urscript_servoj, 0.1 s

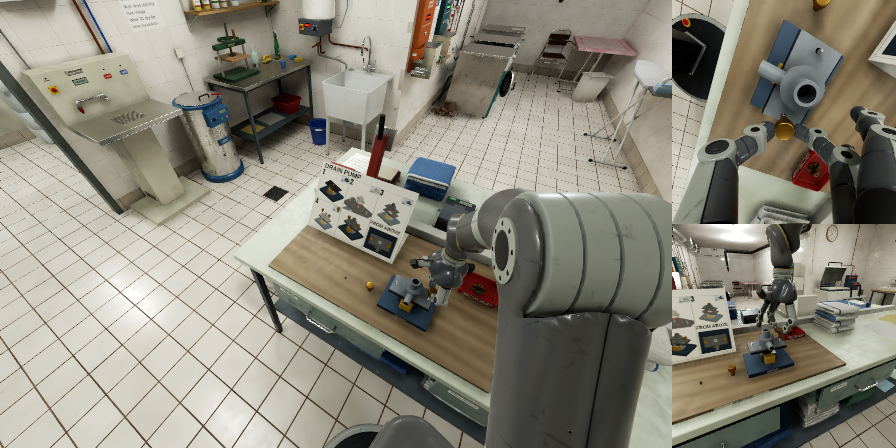R joints -47 31 -19 110 3 46 -29, 501 269 156, 2 2 -100, 81 58 3, 21, tips 0 -23 176, 30 95 176, 0 22 178, -30 95 176. Torso joints 883. Camera -2 212 873, 50 48 -72, 69 -72 0
servoj([-0.8200, 0.5334, -0.3324, 1.9274, 0.0579, 0.8049, -0.5031])
rq_move(220)
set_thumb([0.000, -0.023, 0.176])
set_index([0.030, 0.095, 0.176])
set_middle([0.000, 0.022, 0.178])
set_ring([-0.030, 0.095, 0.176])
set_torso([0.883])

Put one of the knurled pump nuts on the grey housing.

servoj([-0.8191, 0.5383, -0.3289, 1.9296, 0.0638, 0.7948, -0.5009])
rq_move(244)
set_thumb([0.000, -0.013, 0.173])
set_middle([0.000, 0.007, 0.172])
